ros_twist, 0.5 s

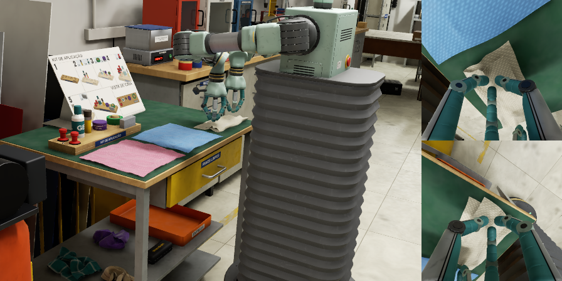R 425 -223 848, 0 0 -100, -100 0 0, 13, tips 0 -15 147, 12 7 146, -12 7 146. L 424 -43 847, 0 0 -100, 100 0 0, 13, tips 0 15 146, 12 -7 146, -12 -7 146. Base. Camera -467 1701 1382, 44 -85 -31, -88 -47 6

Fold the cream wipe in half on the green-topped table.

right_twist: {linear: {x: 0.024, y: -0.005, z: -0.023}, angular: {x: 0.00, y: 0.00, z: 0.00}}
right_gripper: {position: 0.015}
right_thumb: {thumb_x: 0.000, thumb_y: 0.000, thumb_z: 0.000}
right_index: {index_x: 0.000, index_y: 0.000, index_z: 0.000}
right_middle: {middle_x: 0.000, middle_y: 0.000, middle_z: 0.000}
left_twist: {linear: {x: 0.027, y: -0.002, z: -0.023}, angular: {x: 0.00, y: 0.00, z: 0.00}}
left_gripper: {position: 0.015}
left_thumb: {thumb_x: 0.000, thumb_y: 0.000, thumb_z: 0.000}
left_index: {index_x: 0.000, index_y: 0.000, index_z: 0.000}
left_middle: {middle_x: 0.000, middle_y: 0.000, middle_z: 0.000}
cmd_vel: {linear: {x: 0.000, y: 0.000}, angular: {z: 0.000}}
